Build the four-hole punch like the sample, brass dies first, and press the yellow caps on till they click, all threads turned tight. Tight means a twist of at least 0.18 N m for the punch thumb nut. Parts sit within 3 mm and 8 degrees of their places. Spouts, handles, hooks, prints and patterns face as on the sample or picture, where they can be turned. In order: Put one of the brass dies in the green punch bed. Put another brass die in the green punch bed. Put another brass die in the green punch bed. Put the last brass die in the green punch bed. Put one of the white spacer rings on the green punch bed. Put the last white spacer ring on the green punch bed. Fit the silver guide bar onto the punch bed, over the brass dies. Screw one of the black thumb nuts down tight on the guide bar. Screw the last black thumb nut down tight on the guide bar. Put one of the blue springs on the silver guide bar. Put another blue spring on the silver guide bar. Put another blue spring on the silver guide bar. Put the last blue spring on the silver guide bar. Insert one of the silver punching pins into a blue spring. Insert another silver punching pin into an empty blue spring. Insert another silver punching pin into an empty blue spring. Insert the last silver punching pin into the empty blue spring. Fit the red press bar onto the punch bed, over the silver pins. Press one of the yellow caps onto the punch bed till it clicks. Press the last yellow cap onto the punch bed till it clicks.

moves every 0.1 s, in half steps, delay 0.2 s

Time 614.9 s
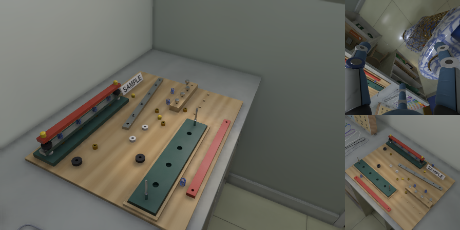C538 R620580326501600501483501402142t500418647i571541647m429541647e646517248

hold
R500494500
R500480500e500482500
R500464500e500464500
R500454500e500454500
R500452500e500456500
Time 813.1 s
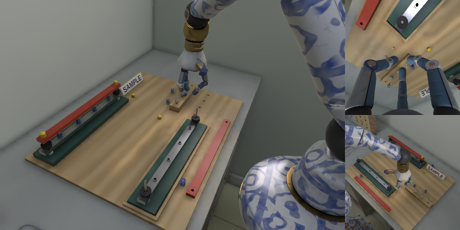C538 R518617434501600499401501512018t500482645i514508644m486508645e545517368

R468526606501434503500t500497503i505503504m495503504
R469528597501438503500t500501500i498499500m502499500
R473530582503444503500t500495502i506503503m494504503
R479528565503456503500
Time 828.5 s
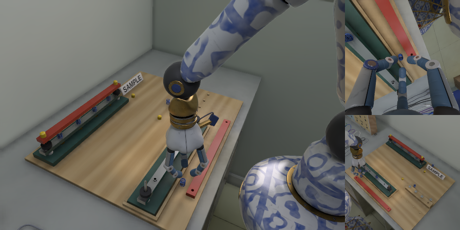C538 R514628352512599494506494400024t500480647i517510646m483510646e556503340

R500522494493500485500
R500534494493500485500
R501538496495500492500
R503532499497500497500
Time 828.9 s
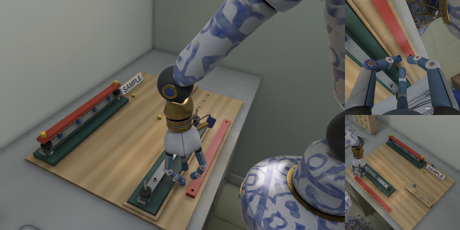C538 R514632351520598491506490401024t500480647i517510646m483510646e550506341

R500524500
hold
R500504500
hold
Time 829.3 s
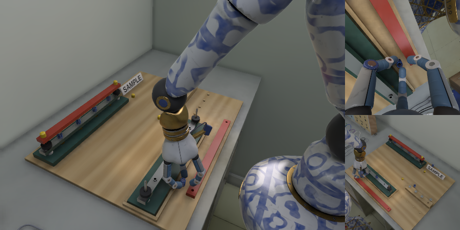C538 R514637351522597490506488401024t500480647i517510646m483510646e545509342

hold
Rt500505500i497498500m504498500
hold
Rt500505500i497498500
Rt500504500i497498500m504498500
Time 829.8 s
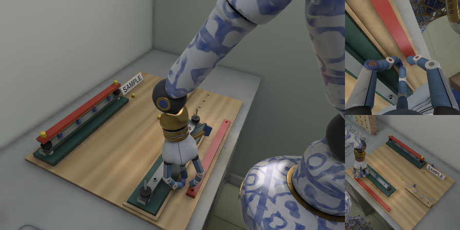C538 R514637351522597490506488401018t500483647i515509646m485509646e545509343

Rt500500499i497498500m499500500
Rt500502498i498499499m502498498
Rt500506497i495497497m507495496
Rt500507498i494497497m508494496
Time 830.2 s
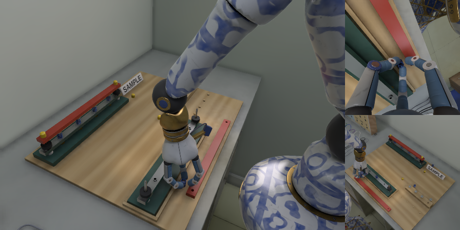C538 R514637351522597490506488401015t500485646i512507646m486509646e545509343

hold
Ri497499499
Ri498499499
hold
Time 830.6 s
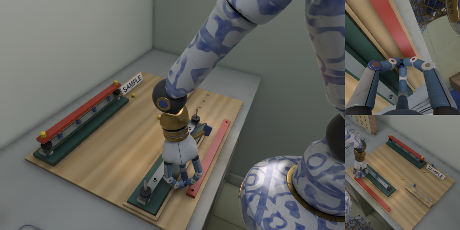C538 R514637351522597490506488401010t500486646i509505644m488509646e545509343

hold
R501492498
R498484493
R498480478
R495480464
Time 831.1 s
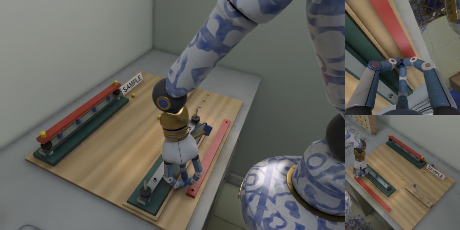C538 R514636350522597490505488401010t500486646i509505644m488509646e546508342

R494488453m505493496
R493500452e497502475
R492510459
R494516466
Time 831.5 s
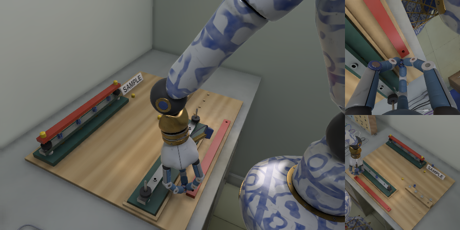C538 R513634341522597490506489401010t500486646i509505644m488508646e548507338

R499516480
R499514491
hold
hold
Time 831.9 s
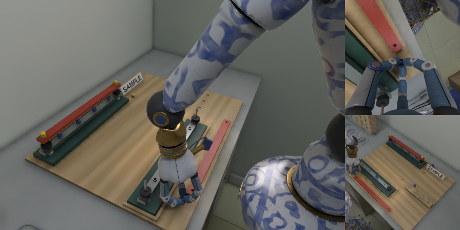C538 R512637337522597490506489401010t500486646i509505644m487508645e545509336

hold
R500502500t500503499i499499499m502497499
Rt500501500i499500500m501500500
Rt500499500i501501500m499500500
R500500500501500503500t500498499i502501500m499501499
